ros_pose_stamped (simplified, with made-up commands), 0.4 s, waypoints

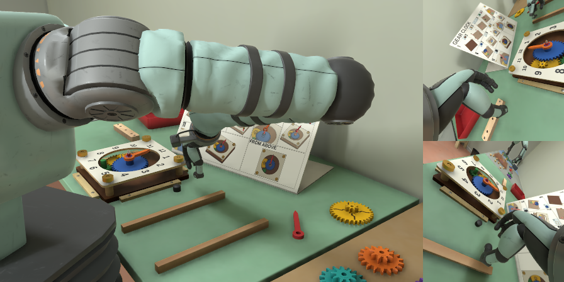R 426 -132 60, 0 0 -100, 69 73 0, 22, tips 13 15 90, 13 63 92, 6 36 63. L 589 251 153, 0 -1 -100, -53 85 -1, 40, tips 13 -13 104, 20 -66 105, 5 -65 105. Base. Camera -313 -547 461, 84 42 -36, 44 -90 -2
right_pose: {position: {x: 0.4264, y: -0.1316, z: 0.0604}, orientation: {x: 0.369, y: 0.929, z: 0.001, w: 0.002}}
right_gripper: {position: 0.0221}
right_thumb: {thumb_x: 0.0132, thumb_y: 0.0151, thumb_z: 0.0904}
right_index: {index_x: 0.0134, index_y: 0.0633, index_z: 0.0917}
right_middle: {middle_x: 0.0055, middle_y: 0.0364, middle_z: 0.0627}
left_pose: {position: {x: 0.5887, y: 0.2508, z: 0.1528}, orientation: {x: 0.276, y: -0.961, z: 0.005, w: 0.000}}
left_gripper: {position: 0.0400}
left_thumb: {thumb_x: 0.0133, thumb_y: -0.0129, thumb_z: 0.1039}
left_index: {index_x: 0.0200, index_y: -0.0657, index_z: 0.1049}
left_middle: {middle_x: 0.0053, middle_y: -0.0653, middle_z: 0.1051}
base: {forward: 0.0000, left: 0.0000, turn_left: 0.000}

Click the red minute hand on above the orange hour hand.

right_pose: {position: {x: 0.3940, y: -0.2807, z: 0.0396}, orientation: {x: 0.244, y: 0.970, z: -0.003, w: 0.000}}
right_gripper: {position: 0.0222}
right_thumb: {thumb_x: 0.0135, thumb_y: 0.0145, thumb_z: 0.0904}
right_index: {index_x: 0.0133, index_y: 0.0632, index_z: 0.0918}
right_middle: {middle_x: 0.0055, middle_y: 0.0364, middle_z: 0.0629}
left_pose: {position: {x: 0.5887, y: 0.2504, z: 0.1529}, orientation: {x: 0.276, y: -0.961, z: 0.004, w: 0.000}}
left_gripper: {position: 0.0399}
left_thumb: {thumb_x: 0.0132, thumb_y: -0.0131, thumb_z: 0.1039}
left_index: {index_x: 0.0200, index_y: -0.0659, index_z: 0.1049}
left_middle: {middle_x: 0.0051, middle_y: -0.0657, middle_z: 0.1049}
base: {forward: 0.0000, left: 0.0001, turn_left: 0.000}
